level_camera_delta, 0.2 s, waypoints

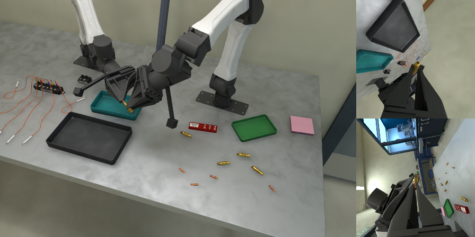R -174 576 623, 59 6 -80, -6 100 3, 5. L -137 574 588, -86 51 5, -49 -77 -41, 11. Camera 763, 0 73 69, 100 0 0

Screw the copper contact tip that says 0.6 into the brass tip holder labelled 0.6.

R500501500520502476495 L500500500500500500495
